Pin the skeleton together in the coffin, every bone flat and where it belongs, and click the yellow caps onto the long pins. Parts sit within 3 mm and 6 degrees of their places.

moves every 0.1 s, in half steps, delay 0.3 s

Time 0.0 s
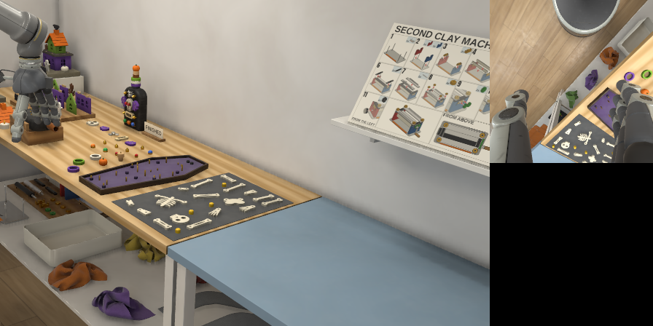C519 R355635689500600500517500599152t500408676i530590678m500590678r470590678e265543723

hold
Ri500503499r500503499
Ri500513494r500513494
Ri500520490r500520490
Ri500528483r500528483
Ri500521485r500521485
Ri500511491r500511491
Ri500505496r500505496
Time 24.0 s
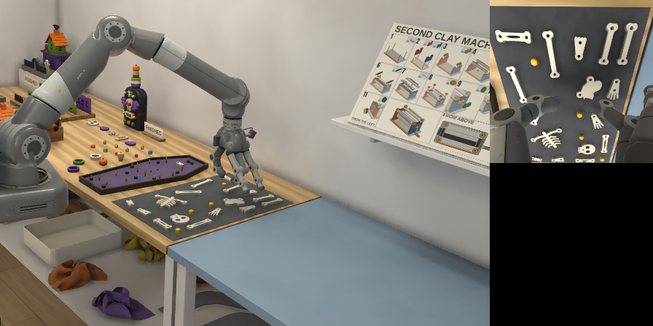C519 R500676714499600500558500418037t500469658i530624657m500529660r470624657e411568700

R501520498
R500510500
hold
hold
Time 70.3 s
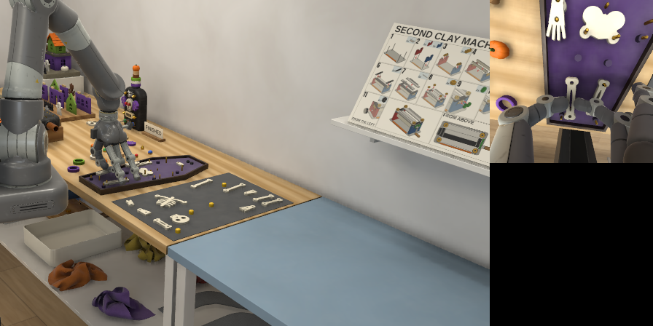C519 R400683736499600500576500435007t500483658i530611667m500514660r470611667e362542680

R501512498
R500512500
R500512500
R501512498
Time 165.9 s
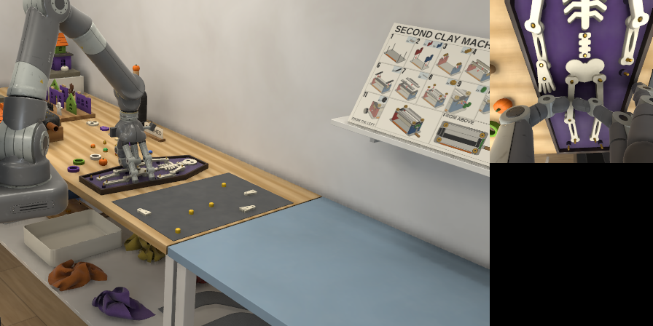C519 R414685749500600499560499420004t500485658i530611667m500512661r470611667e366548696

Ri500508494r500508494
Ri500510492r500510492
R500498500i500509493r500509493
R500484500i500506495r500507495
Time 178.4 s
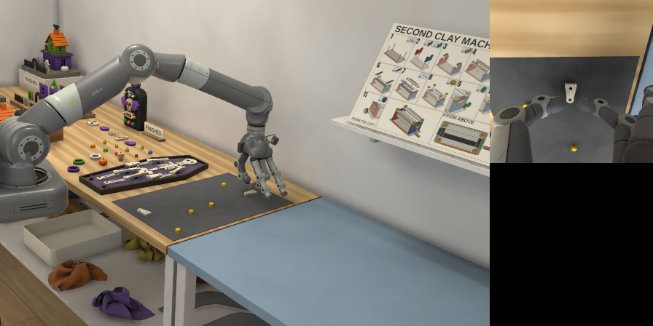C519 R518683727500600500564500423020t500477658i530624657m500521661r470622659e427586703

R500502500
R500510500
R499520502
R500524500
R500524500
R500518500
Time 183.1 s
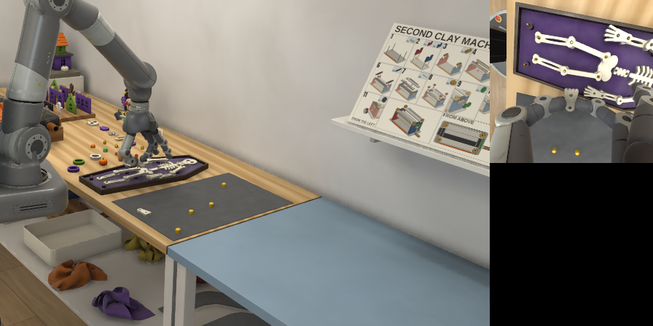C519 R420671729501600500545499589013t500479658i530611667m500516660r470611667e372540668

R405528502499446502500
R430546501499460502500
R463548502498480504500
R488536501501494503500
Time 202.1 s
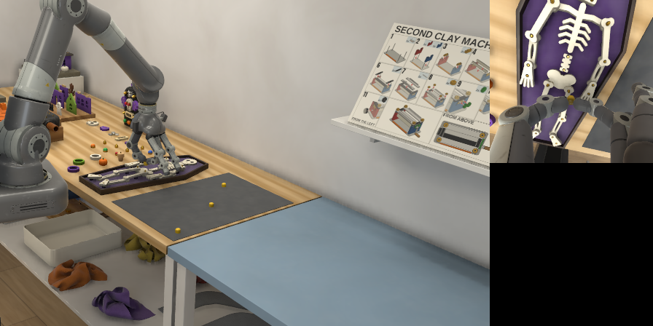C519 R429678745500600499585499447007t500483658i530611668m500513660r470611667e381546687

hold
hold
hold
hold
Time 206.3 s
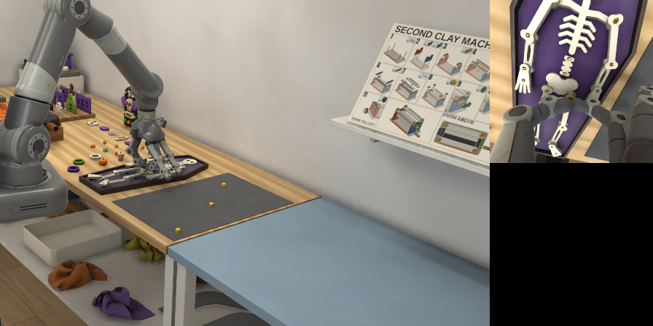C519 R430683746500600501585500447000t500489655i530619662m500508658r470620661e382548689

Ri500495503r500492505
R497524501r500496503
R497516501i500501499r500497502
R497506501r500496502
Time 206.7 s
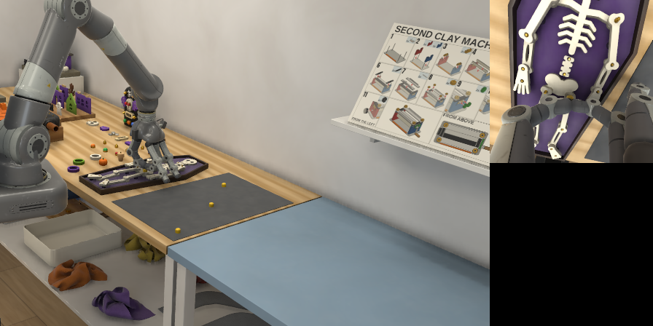C519 R429683746500600501585500447000t500489653i530608670m500508656r470611668e383548690

R497496501r500499500
R497492501t500502501i500507496m500494499r500503498
R497494501t500498500i500509494m500501499r500511493
R500496500t500494500i500516489m500508500r500514490
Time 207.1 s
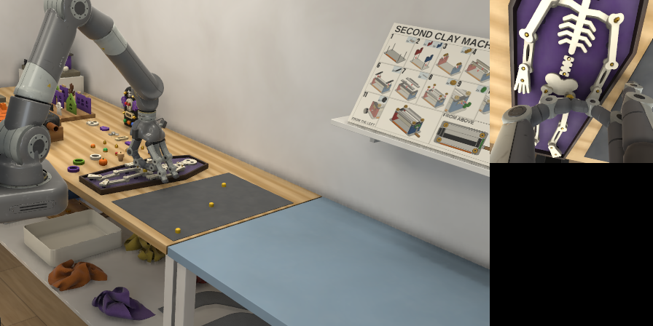C519 R429683746500600500585500447000t500489656i530603673m500507659r470605672e382548689

R500500500t500493501m500510501
R500504500r500506495
R500508500r500505496
R500508500i500505496r500505496
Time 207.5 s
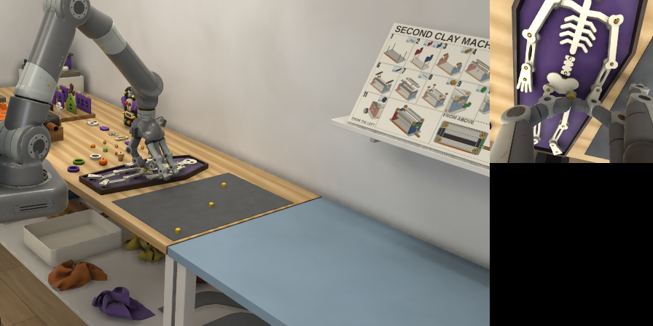C519 R429682746500600500585500447002t500485657i530612668m500511659r470617664e382547689

R500508500i500505496r500505496
Ri500505496r500504496
Ri500505495
Rt500505500m500495500
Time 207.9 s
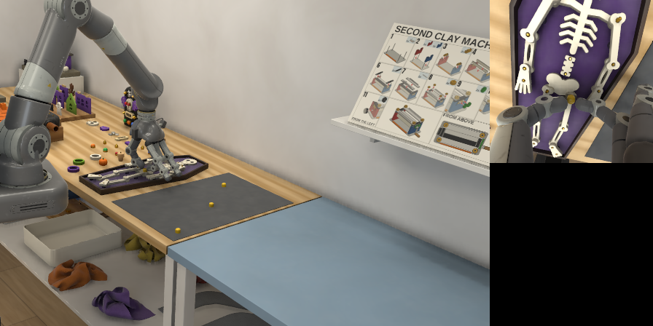C519 R429683746500600500585500447012t500481658i530619662m500517660r470622660e382548690

hold
Rt500505500m500495500
Rt500500499m500499499
Rt500501498i500504497m500496497r500498502
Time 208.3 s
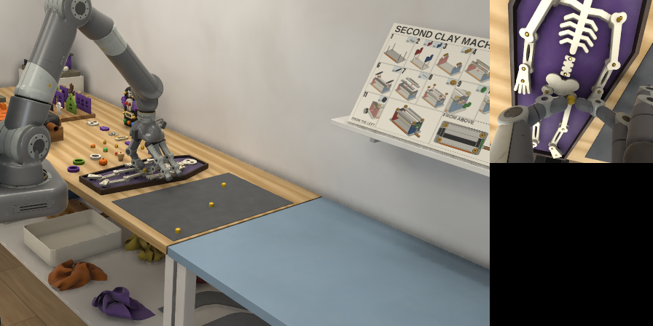C519 R429684746500600500585500447009t500483658i530620661m500515660r470624657e382548690

Rt500502497i500501499m500494496r500494505
Rt500503498i500498501r500493506
R500496500i500496503m500495498r500492506
R500494500i500492506r500492506
R500494500t500504498i500492506m500493497r500492506
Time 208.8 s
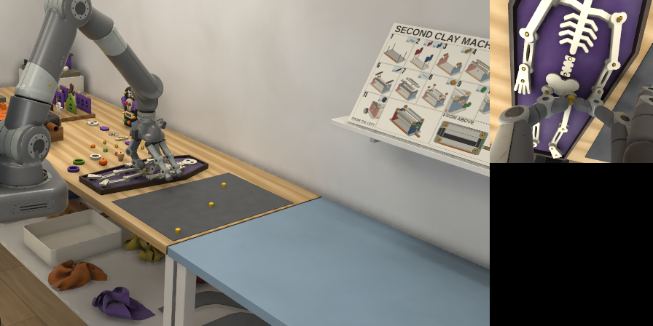C519 R429684746500600500585500447007t500483658i530621661m500513660r470621660e382548690

Rt500505498i500492506r500492505
Ri500492505r500492505
Rt500506497i500493504m500492496r500492505
Ri500494504m500491495r500492505
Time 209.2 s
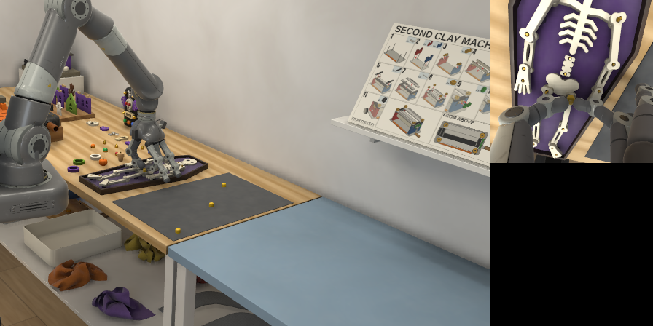C519 R429683746500600500585500447006t500483658i530612667m500513661r470612667e382548689

Rt500506496i500493504r500492504
Rt500505497i500495503m500493496r500496502
R500498500t500502499i500500499m500498499r500502499
R500500500t500499500i500504497m500501500r500505497
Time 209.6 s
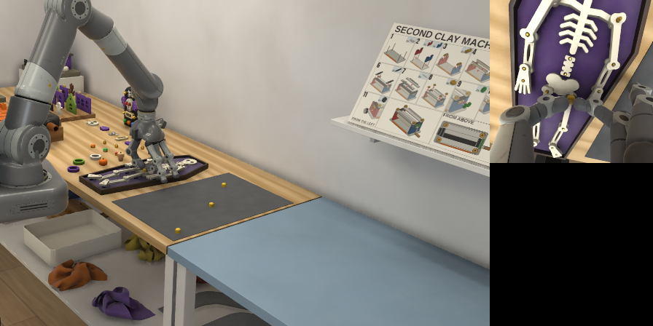C519 R429683746500600500585500447006t500484659i530605671m500513661r470603672e382548689

Rt500497500m500502500
Rt500496500m500504500
Rt500495500m500505500
Ri500510494r500510494
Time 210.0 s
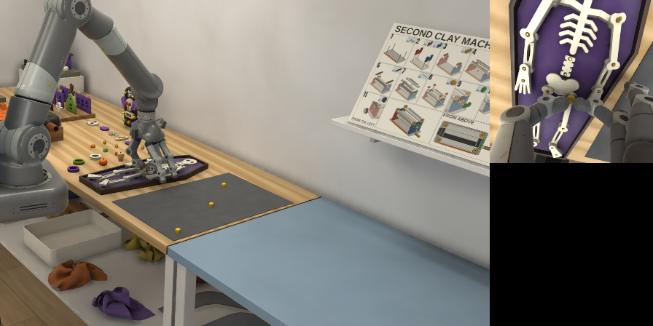C519 R429683746500600500585500447006t500484659i530602673m500513661r470602673e382548689

Rt500499499i500513492m500502499r500513492
Ri500513491r500513491
Ri500510492r500511491
Ri500507494r500509493
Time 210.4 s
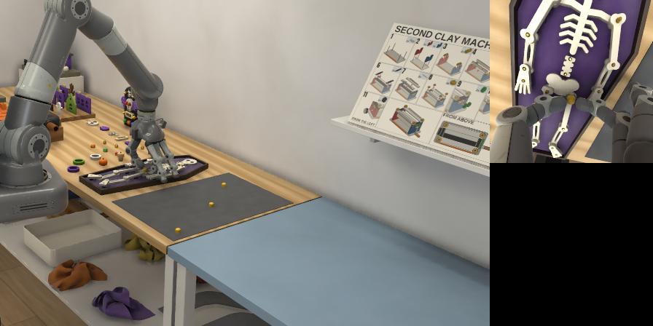C519 R429683746500600500585500447016t500479659i530610668m500518661r470609669e382548689

R501496498i500505496
R502484496
R509470491i500501499
R537464471500498500500
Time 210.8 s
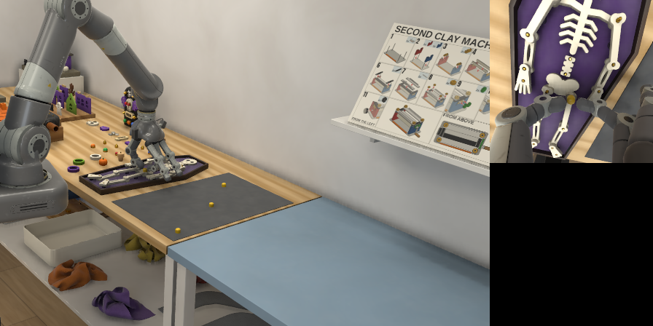C519 R429683746500600500585500447016t500479658i530622659m500519660r470623658e382548689

R567468446500496500500
R586482431499496502500i500501499
R593494426500496500500
R594500424500494500500
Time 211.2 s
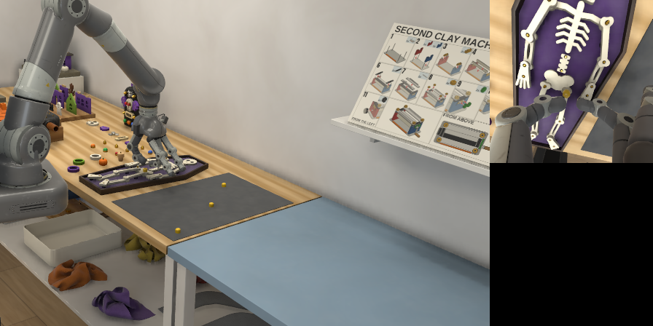C519 R435677741500600500586500448016t500479658i530624658m500519660r470624657e382546684

R595500422500494500500
R595500422498494499500
R594500424498494499500
R594500424500496500500
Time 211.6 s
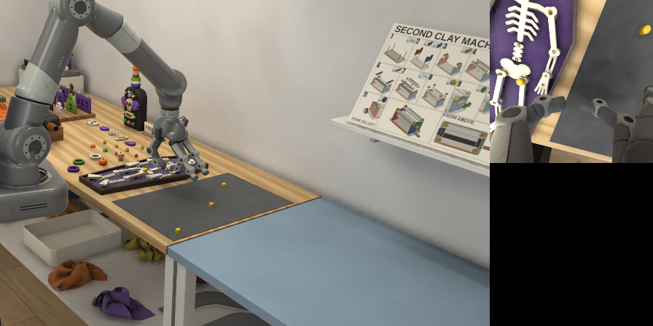C519 R452675727500600500587500452016t500479658i530624657m500519660r470624657e388546681

R592504423500496500500
R583516432499494497500
R567526446
R538530468
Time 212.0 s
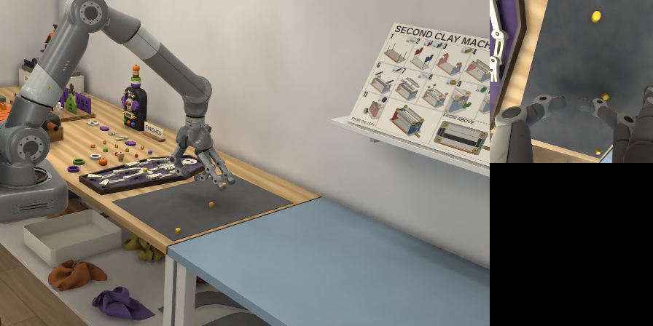C519 R474675710499600500589501455016t500479658i530624657m500519660r470624657e399550679

R515530487500500500500
R503520499
R500510500
hold
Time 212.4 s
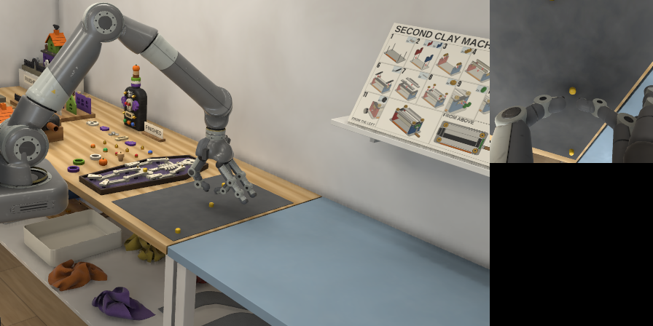C519 R488681697499600500591501458016t500479658i530625657m500519660r470624657e410556678

R499500502
R499500502
hold
hold
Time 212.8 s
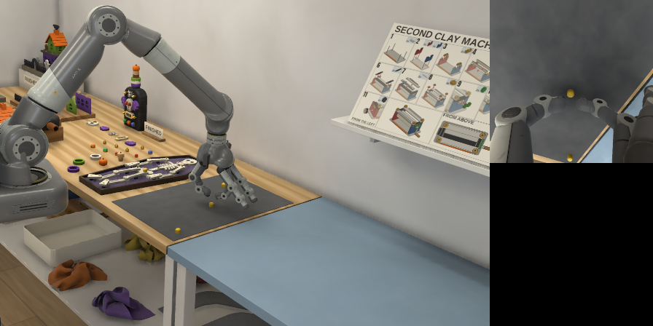C519 R489683697499600500591500458016t500479658i530625657m500519660r470624657e411556679

hold
R500510500
R500520500
R500524500
R500524500
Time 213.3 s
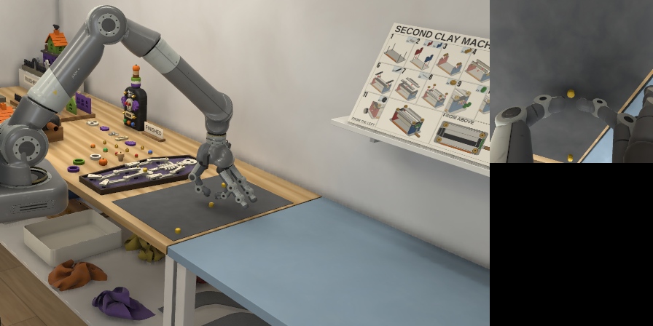C519 R488683697500600500591500458016t500479658i530625657m500519660r470624657e411556679

R498518499
R500512500
hold
hold
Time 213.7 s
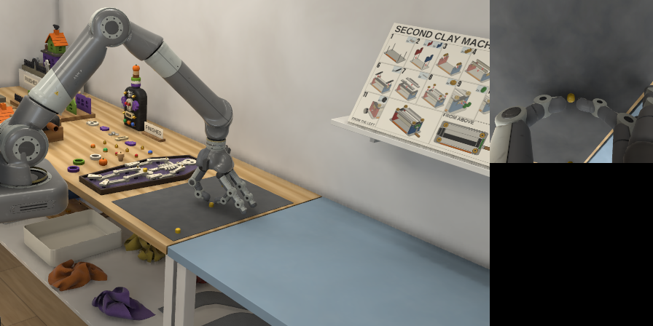C519 R488688698499600500591500458016t500479658i530625657m500519660r470624657e413558680

Rt500504500m500496500
Rt500505500m500495500
Rm500495500
Rt500504500m500495500
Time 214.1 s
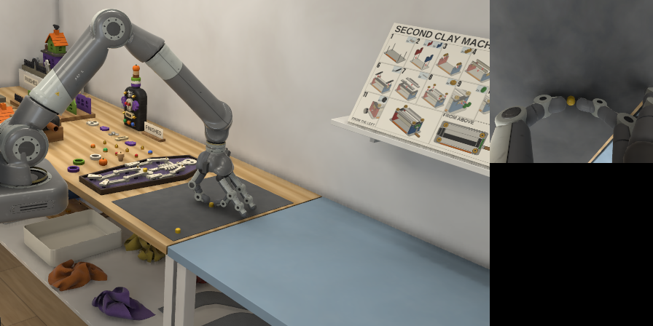C519 R488690698500600500591500458016t500479658i530625657m500519660r470624657e414559680

Rt500499500m500499500
Rt500500499i500497502m500497498r500498501
R500500500i500493506r500496504
R500492500t500502498i500493506m500496498r500493506
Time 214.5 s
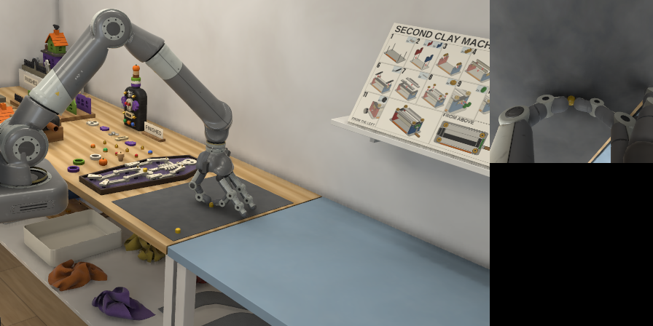C519 R488690698500600500591500458007t500483658i530625657m500514661r470624657e414559680

R500480500t500503499i500494505m500497499r500492506
R500466500i500493505r500494504
R501454498t500502499i500494504r500496503
R500454500r500496503
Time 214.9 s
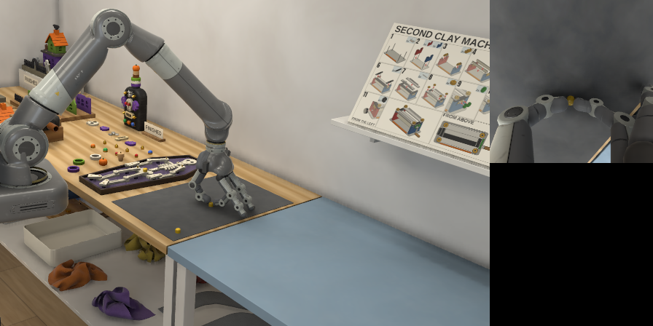C519 R488689698500600500591500458007t500482658i530619662m500513660r470621660e413558680

R500460500
R500478500
hold
Ri500499501
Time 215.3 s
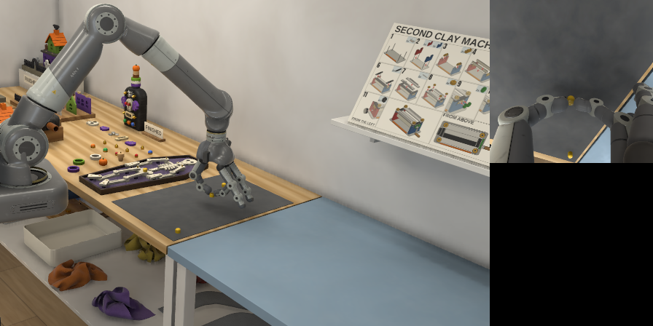C519 R488680697500600500591500458007t500483658i530612666m500514660r470614666e409555678

hold
R499498502
R496486507
R491476518
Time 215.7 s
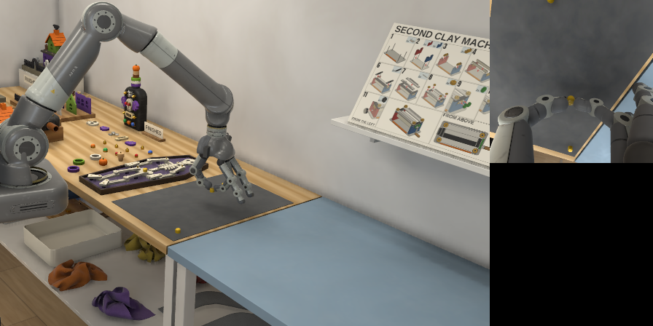C519 R488677697500600500591500458007t500483658i530612667m500514660r470611667e408554677

R479474547500502500500
R465478579500504500500
R457486599500504500500
R454494607500506500500
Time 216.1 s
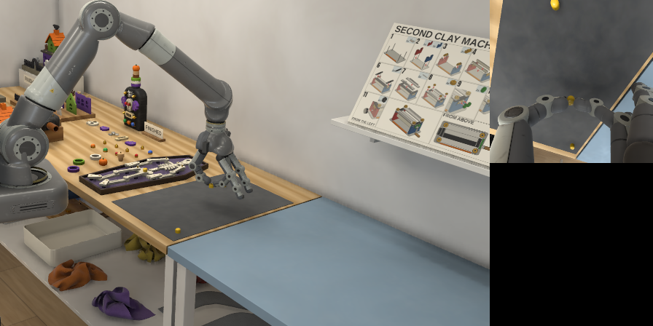C519 R487674700500600500591500458007t500483658i530611668m500514660r470611667e407553677

R453500608500506500500
R453500608500506500500
R451500607500506500500
R452500606502504501500
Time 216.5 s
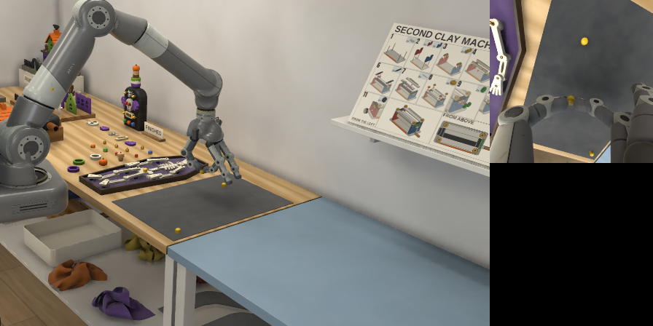C519 R477671723500600500589500454007t500483658i530611668m500514660r470611667e401552684

R454504607502504501500
R455508605500506500500
R460524590500506500500
R469538567
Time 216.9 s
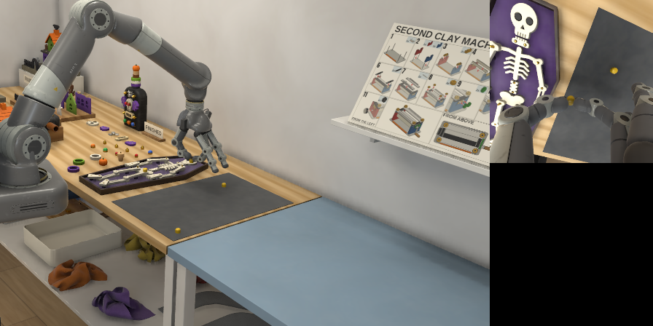C519 R467671746500600500587500450007t500483658i530611668m500514660r470611667e398555693

R484540537
R495530515
R499518502
R501508498
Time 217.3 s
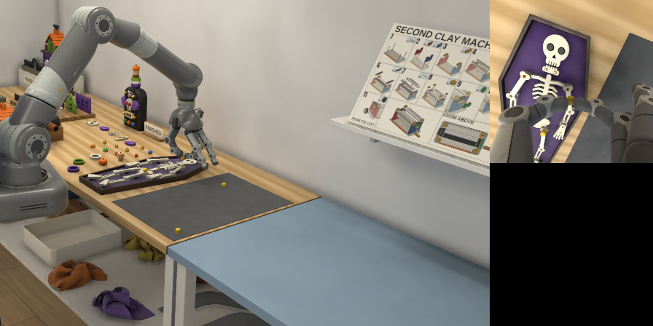C519 R459677764500600499585500448007t500483658i530611668m500513660r470611667e396561703

hold
hold
R501500498
hold
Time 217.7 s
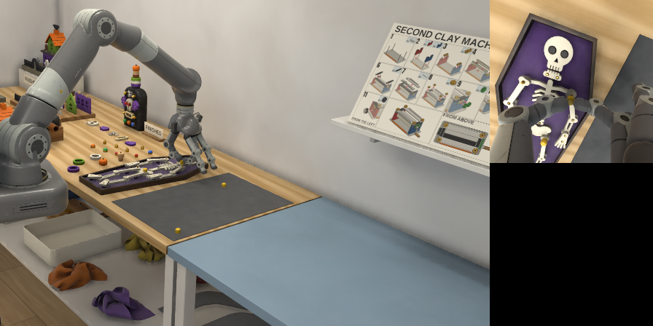C519 R458681765500600500585500448007t500483658i530611668m500513660r470611667e397563705

R500500500500502500500
hold
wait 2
R500502500
R500506500
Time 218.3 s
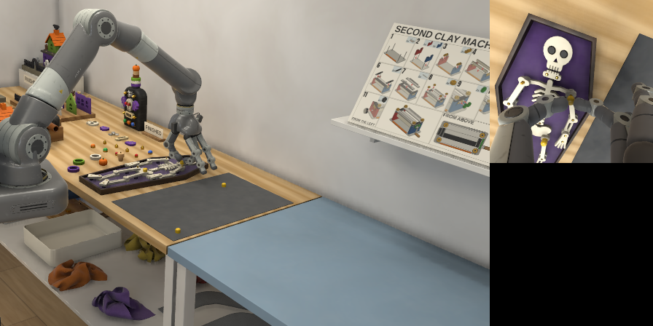C519 R458681765500600500585500447007t500483658i530611668m500513660r470611667e397563705

R500508500
R500508500
R500506500
R500504500
hold
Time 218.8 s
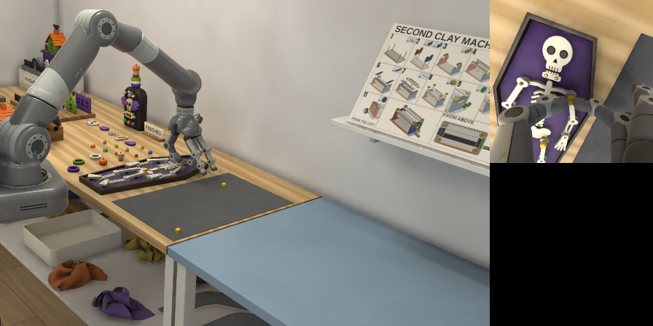C519 R458682765500600500585500447007t500483658i530611668m500513660r470611667e397563706

hold
Rm500498499
Rt500501500m500499500
Rt500499500m500501500
Rt500497500m500502500
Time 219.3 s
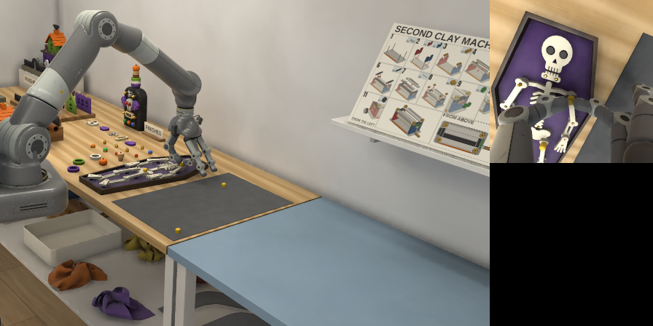C519 R458683765500600500585500447007t500483658i530611668m500514660r470611667e398564706

Rm500503500
Rt500498500i500503498m500503500r500503498
Ri500508494r500508494
Ri500510492r500510492
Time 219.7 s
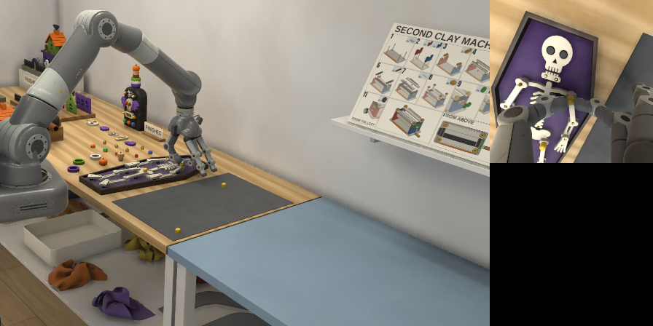C519 R458683765500600500585500447011t500481658i530611668m500515660r470611667e398563706

R501498498i500509493r500509493
R501492498i500506495r500506495
R499488497t500505500i500504496m500495500r500504496
R498490499r500502498
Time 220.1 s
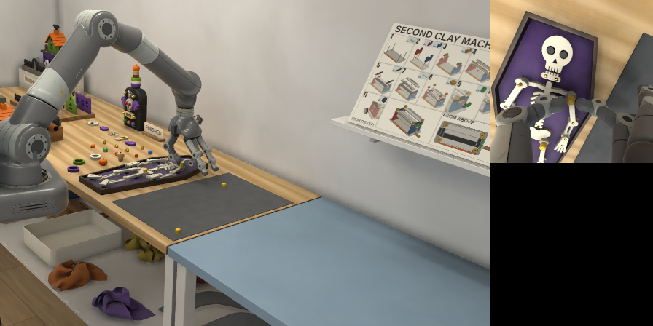C519 R458683765500600500585500447013t500480658i530620660m500517660r470621660e398563706

R500494500t500505500m500494500
Rt500504500m500494500
R500502500t500504500i500501500m500494500
R500506500t500504500
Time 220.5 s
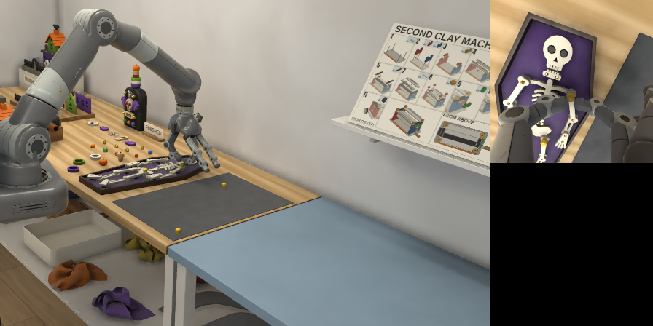C519 R458681765500600500585500447005t500484658i530624657m500513661r470624657e397563705

R500508500t500504500
R500512500t500501499m500497498
R500520500t500502498i500497503m500494497r500496504
R500526500t500503498i500493506m500492496r500493506
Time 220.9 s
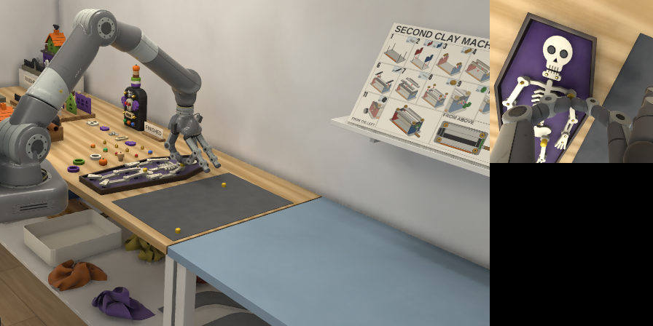C519 R458682765500600500585500447000t500488658i530625656m500508661r470625657e397563706

R499530497i500491508m500492497r500493506
R497532496i500492507r500492506
R496532498i500492506r500492506
R498532499i500492506r500492506
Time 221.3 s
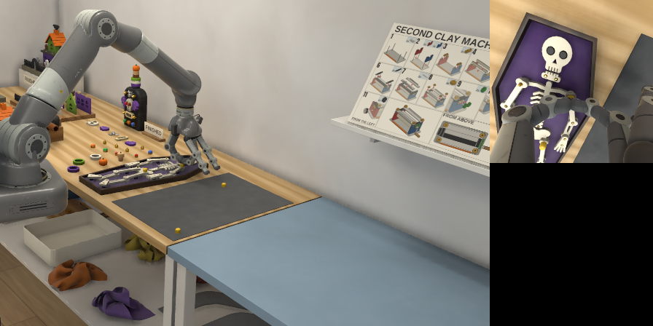C519 R459683765500600500585500447000t500489655i530621661m500507658r470620661e398563706

Rr500492505
R497522496i500498501r500492505
R497512496r500492505
R496502498r500492505
